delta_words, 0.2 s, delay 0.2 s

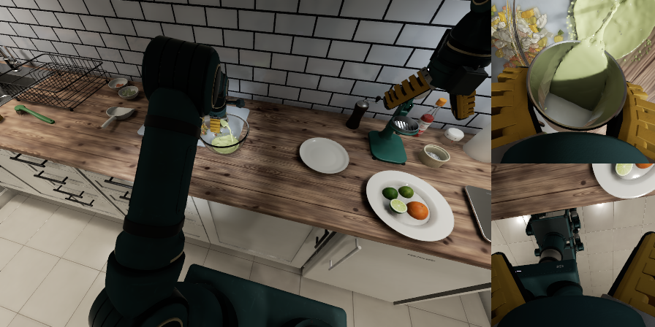R 352 257 346, 0 100 0, 97 0 -26, 87. L -112 517 640, -11 94 33, -7 32 -94, 61. Camera 663, 0 78 63, 100 0 0

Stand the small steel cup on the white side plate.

R right 0 L left 2 up 3 tipnear 1 tipright 7 close 10
